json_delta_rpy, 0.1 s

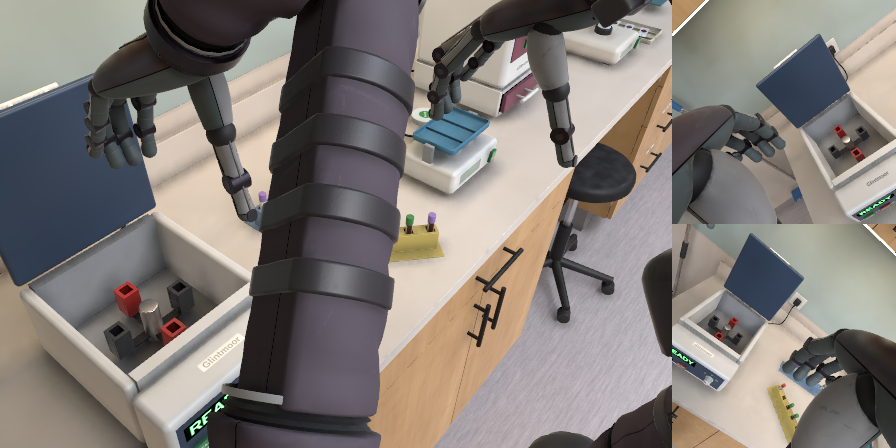R 250 -229 553, 0 0 -100, 100 0 0, 114, tips 15 -24 137, 21 109 141, 4 109 141, -13 110 136, -28 111 118. L 413 11 553, 0 0 -100, -100 0 0, 114, tips 15 24 137, 21 -109 141, 4 -109 141, -13 -110 136, -28 -111 118. Camera 50 262 868, 48 -59 -65, -77 -64 1

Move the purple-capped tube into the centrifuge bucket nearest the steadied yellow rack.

{"right": {"index": {"index_x": -1.0, "index_y": 0.0, "index_z": 0.0}, "middle": {"middle_x": 0.0, "middle_y": -12.0, "middle_z": -1.0}, "ring": {"ring_x": 0.0, "ring_y": -6.0, "ring_z": 0.5}, "little": {"little_x": 0.0, "little_y": -1.5, "little_z": 1.0}}, "left": {"position": {"x": 0.0, "y": 0.1, "z": 0.0}}}
